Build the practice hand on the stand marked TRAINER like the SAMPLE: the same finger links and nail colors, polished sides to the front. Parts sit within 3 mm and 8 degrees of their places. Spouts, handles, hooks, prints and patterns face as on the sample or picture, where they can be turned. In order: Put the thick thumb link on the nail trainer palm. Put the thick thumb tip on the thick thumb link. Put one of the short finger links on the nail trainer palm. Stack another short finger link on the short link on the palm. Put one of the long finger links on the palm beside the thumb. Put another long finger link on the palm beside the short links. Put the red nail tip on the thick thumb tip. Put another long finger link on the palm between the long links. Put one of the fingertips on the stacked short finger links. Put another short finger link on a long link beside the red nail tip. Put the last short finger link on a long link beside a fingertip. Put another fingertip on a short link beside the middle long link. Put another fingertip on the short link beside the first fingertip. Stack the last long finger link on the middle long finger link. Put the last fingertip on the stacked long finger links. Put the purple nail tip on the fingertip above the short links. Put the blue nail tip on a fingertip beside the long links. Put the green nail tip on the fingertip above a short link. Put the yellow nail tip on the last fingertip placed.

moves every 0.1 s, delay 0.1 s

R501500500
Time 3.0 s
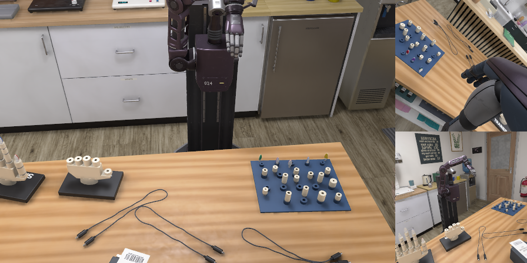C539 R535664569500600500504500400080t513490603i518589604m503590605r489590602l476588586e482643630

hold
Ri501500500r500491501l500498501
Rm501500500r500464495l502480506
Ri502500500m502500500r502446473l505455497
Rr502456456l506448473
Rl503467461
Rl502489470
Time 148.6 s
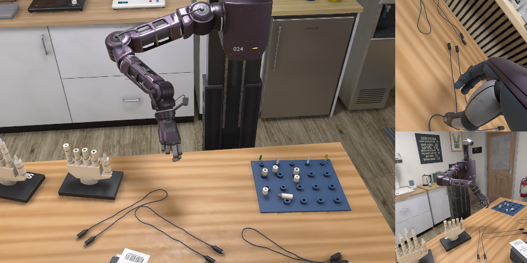C539 R484713482497600500533501405036t512515604i520564605m506563605r492534555l482533549e434656555

R560520511500489499500
R560519511500489499500
R561518511500489500500
R560517510499490500500
R561516510500490499500
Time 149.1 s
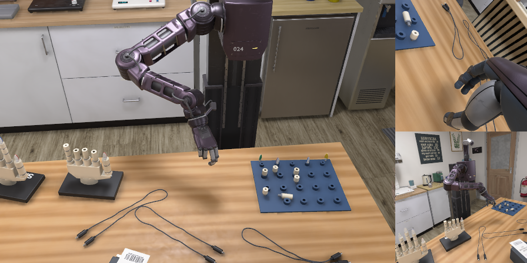C539 R512722487498600499549500413036t512515604i520564605m506563605r492534555l482533549e443667544

R561515509500490499500e534522475
R561514509500490499500e538519474
R562513508500491500500
R562513508500491500500
R563512508500491500500
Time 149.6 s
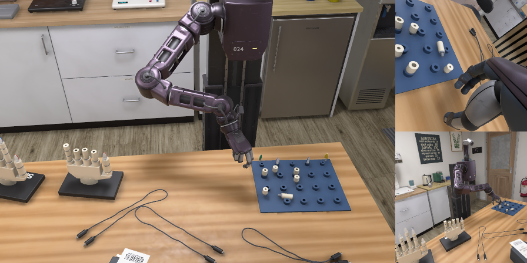C539 R540729491499600499562500421036t512515604i520564605m506563605r492534555l482533549e460678532

R562512508500491499500
R563511508500491499500
R562511507500491500500e551510487
R559511507500491500500e551507489
R555509506500492500500e548505492
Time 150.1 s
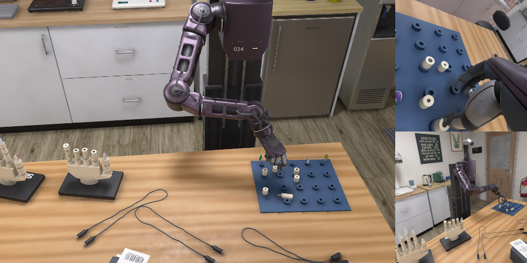C539 R569735494499600500573500431036t512515604i520564605m506563605r492534555l482533549e484686525

R547508505500494499500e542505496
R539507504500495499500
R526508503
R515508503500498500500
R506506502
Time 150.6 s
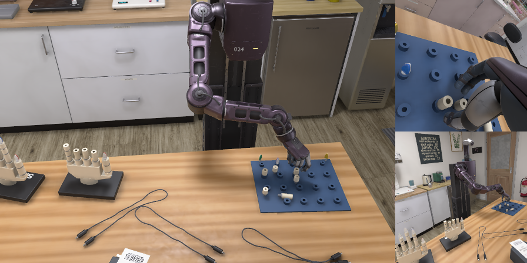C539 R587739496500600501578500438036t512515604i520564605m506563605r492534555l482533549e502688523

R503502501
hold
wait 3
R500500501
R499500501
hold
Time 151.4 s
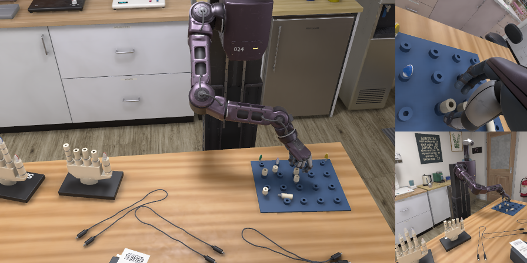C539 R588740496500600500579500438036t512515604i520564605m506563605r492534555l482533549e504688523

R499500501
hold
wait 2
R501506501t500512500i500488500m500488500
R501512501
R501515501t500512500i500488500m500488500
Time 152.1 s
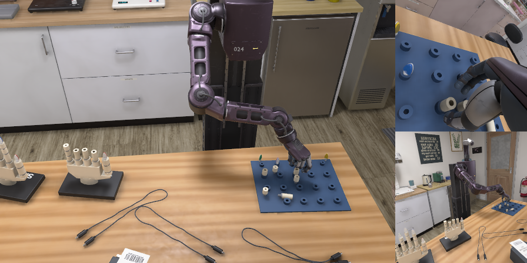C539 R588741496500600500579500438032t513517605i520561606m506561605r492534555l482533549e503689523

R501513500t500504500
hold
R500504501t501505498i499497499m500499499r500500499
Rt501512496i499495498m499497498r500500498l501501498
Rt502517494i498493497m499495497r500500497
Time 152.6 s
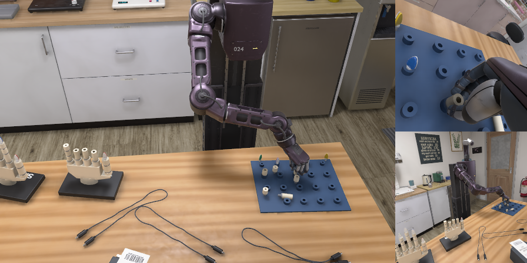C539 R588745496500600500579500438012t512525605i520550606m506550605r492534555l482533549e504690525

Rt502515495
R501500501t502515495i498492497m500493497r500500498l500500498
R501493500i499491497r500500498
R499486500r500500498l500500498
R491482499t501509497i499494498m500495498r500500498l500500498
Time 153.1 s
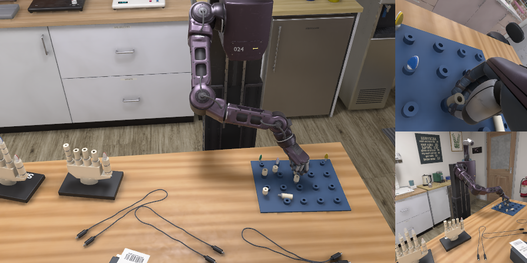C539 R588745496500600500579500438010t513528604i520550605m505550604r492534552l482533546e504690524

R481482499500502500500r500500498
R466482497500504501500t501510497r500500498l500501498
R455479495501505501500m500496499r500501498e457486497
R446477494501506501500t501511497e450482499
R443476494501506501500t501513496i499493498m500495498l500501499
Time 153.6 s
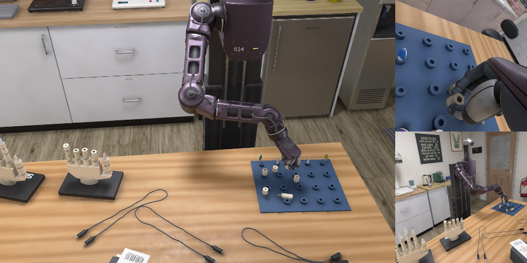C539 R577736494499600500576501435010t513527604i520550605m505550605r492534549l482534544e493687523

R441476494501507502500t501514495i499492497m500494497r499501499
R441476493501507502500t501515495m500493497
R441476493501507502500
R441477493502506501500t501514495r500501499
R441477493502506501500
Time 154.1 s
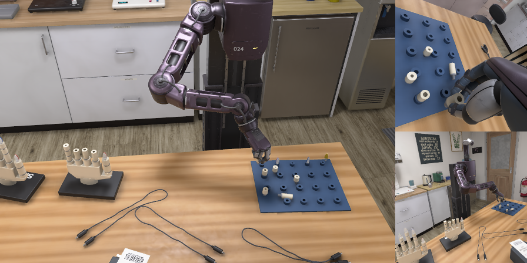C539 R549725491498600502569503427009t513528604i521550605m506550605r491535547l482535543e469678526

R442478493502507501500
R441479492502508502500t501512496i498493498m499494497e460473522
R441480491502508502500t501510497i498494498m499495498e464473523
R440483491502509502500t501509497e467475525
R439486491502510501500
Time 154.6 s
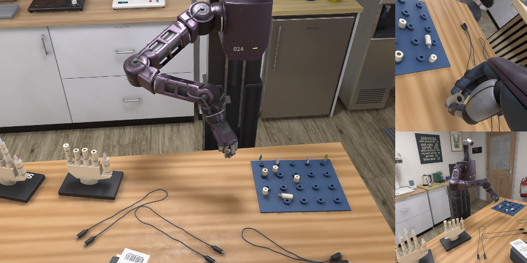C539 R521715487497600505560506420009t513528604i520550605m505550605r492536547l482535543e450666536

R438490492501511501500
R437493493501511501500
R437494496500512501500
R437494498499512500500
R437492500499511500500
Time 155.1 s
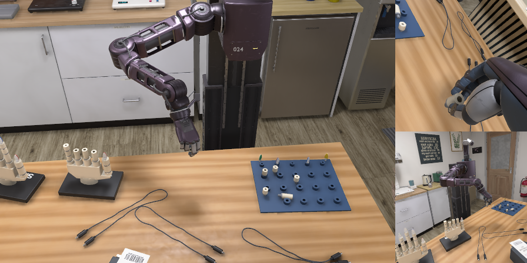C539 R492711483497600508545508411010t513527604i520550605m505550605r492536547l482535543e437658550

R438491501498511500500
R438491501498511500500
R437491501498511500500
R437490501498510500500
R437489502498510500500t500511497
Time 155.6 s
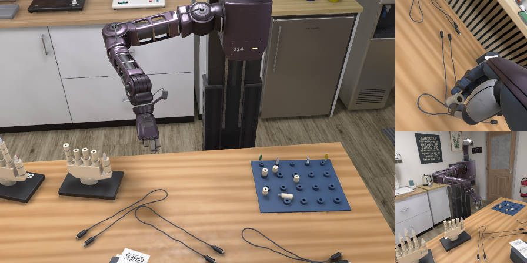C539 R462707483499600505528505404010t513527604i520550605m505550605r492536547l482535543e430651564

R437489502498510500500t500512497i499493498m500495498
R438490502498510500500t500511497
R442491501498510500500t501512496
R446491501498509500500t501514495i498492497m500494497
R454492501498508500500t501515495m500493497
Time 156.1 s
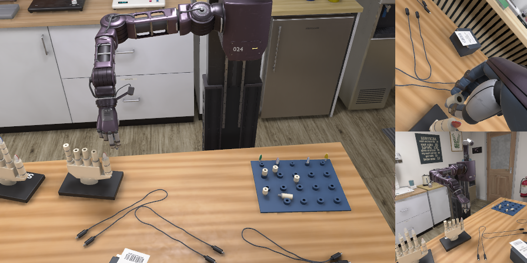C539 R433702484500600502513502401009t512527604i520550605m505550605r492536547l482535543e428647571

R462494502499506501500t501514495
R476500501499504501500
R487504501
R496504500t501509497i499494498m500495498
R499502501
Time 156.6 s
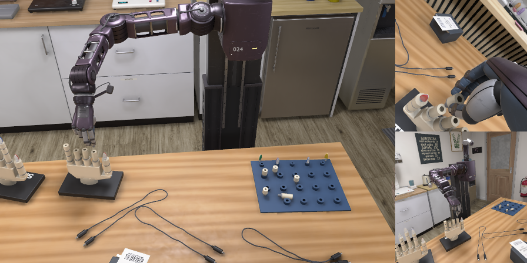C539 R416701484500600500504500400009t512528604i520550605m505550605r492536547l482535543e428646571

hold
hold
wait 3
R502499499
R503499499
hold
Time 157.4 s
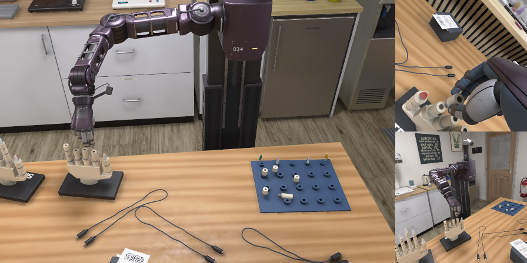C539 R416702484500600500504500400010t512527604i520550605m505550605r492536547l482535543e428647571

hold
hold
R501503502498501500500
R501507502496501501500
R501509503496500502500
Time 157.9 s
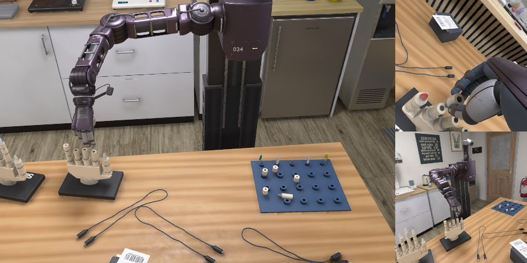C539 R416703484500600499503499400010t512527604i520550605m505550605r492536547l482535543e428647571

R501508502497500501500
R501507501
R501505500499500500500
R502505500
R502504500
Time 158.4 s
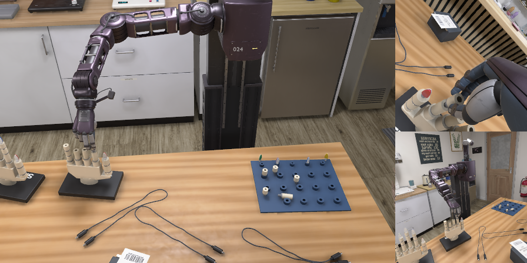C539 R416706485499600495503495400010t512527604i520550605m505550605r492536547l482535543e428646573

R502503501
hold
Rt501511497i498493498
R501501500t501513496i498492497m500494497
Rt501515496i498491497m500493497
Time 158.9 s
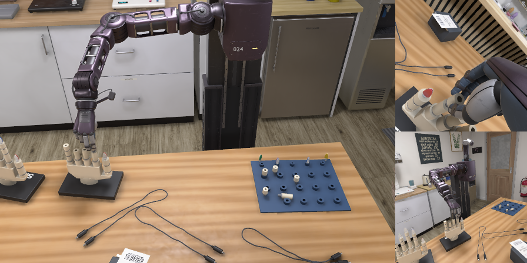C539 R416707485499600495504495400010t512527604i520550605m505550605r492536547l482535543e428647573

R501503500
R501505500t501515495
R501507500
R502508500501500500500
R502509500
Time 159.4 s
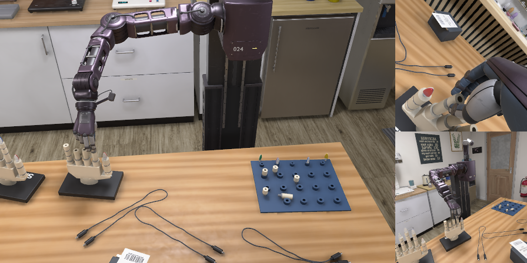C539 R416708484499600495504495400009t512528604i520549605m505550605r492536547l482535543e428647572

R501509500
R501507501
R501507501
hold
hold
R501503500t501507498i499496499m500496499
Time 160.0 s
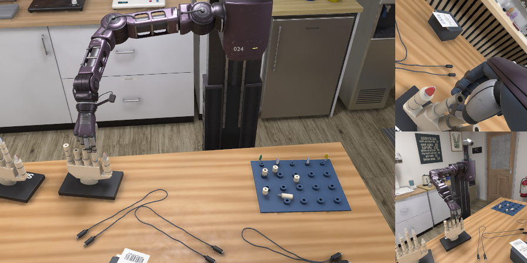C539 R416709484499600495503495400009t512528604i520549605m505550605r492536547l482535543e428647572

R501501500t500500501i500499500m500499500
R501500500t500498500i500502500m500502500
R501499501t500496500i500504500m500505500
R502493501t500490499i500512499m500512500r500500501l500500501
R505488500t500487500i500515499m500514500r500497503l501497503
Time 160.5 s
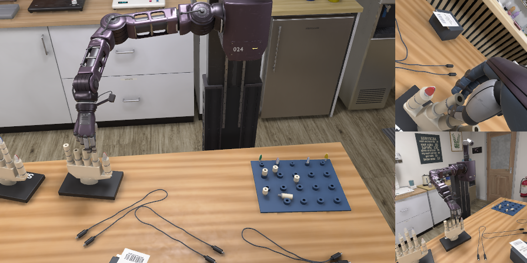C539 R416709485499600496504496400016t512524604i520553606m505553605r492536547l482535543e428647572

R515486499500499500500t501492500i500511499m500509500r500498505l500499503
R528489499500498500500i500504500r500499503l501498503
R543491498501497500500r500500502l500500504
R553493498501496500500r500500502
R560494498501495500500i500499500l500500503
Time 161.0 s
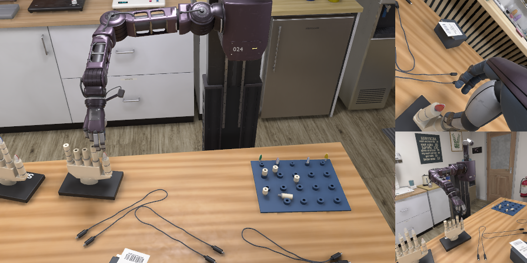C539 R427704484499600496506496400037t513515604i520564605m505564605r492534552l482533548e427646574

R563495498501495500500r500500502
R564497499501495500500r500500502
R564498499501495499500
R564501500501495499500r500500502e504509482
R564503501501495499500e506509478
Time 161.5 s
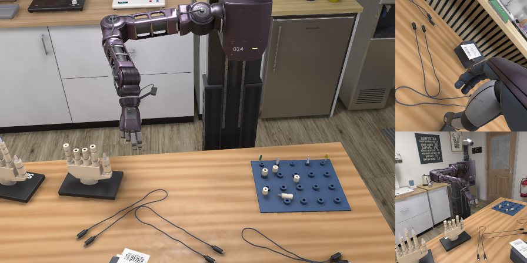C539 R455702483499600498514498401037t513515604i520564605m505564605r492534554l482533550e428648570

R563507503501495500500
R562511505501495500500
R560517507501496500500
R560521508501496500500
R558524509501496500500
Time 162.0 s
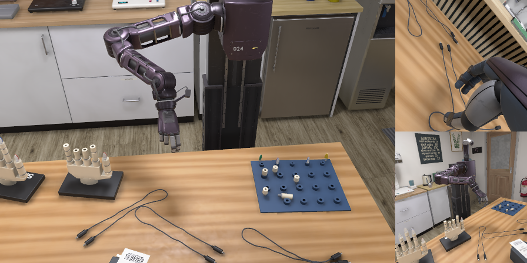C539 R484707485499600499521499402037t513515604i520564605m505564605r492534556l482533550e432654559

R557525510501496499500e520523471
R556527511501496499500
R556526510500496500500
R557526509500496500500
R557524508500496500500
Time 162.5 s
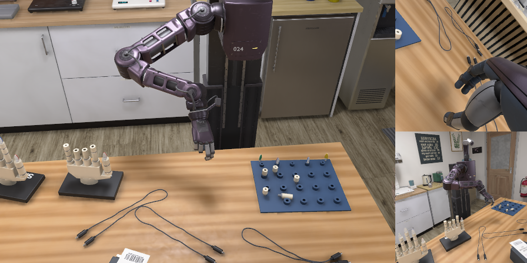C539 R510719490499600500527500404036t513515604i520564605m505564605r492534556l482533550e442666545

R558523508500496500500
R558522508500496500500e541528476
R559522507500497500500e545527478
R558521506500497500500e546524481
R557519506500497500500e546522485
